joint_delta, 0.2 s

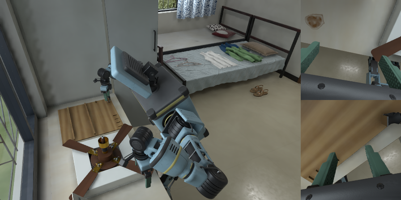R joints 142 109 -107 131 89 -99 -127, 286 -481 134, -1 1 -100, -49 -87 0, 52. L joints 148 83 -86 124 -66 115 -134, 333 400 306, 0 0 -100, 0 -100 0, 110. Torso joints 393. Base. Camera 530 932 1089, -33 -75 -58, -92 40 0

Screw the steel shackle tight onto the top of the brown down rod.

R499561486429449511377500 L498500498501498498499500 T502 B500500500
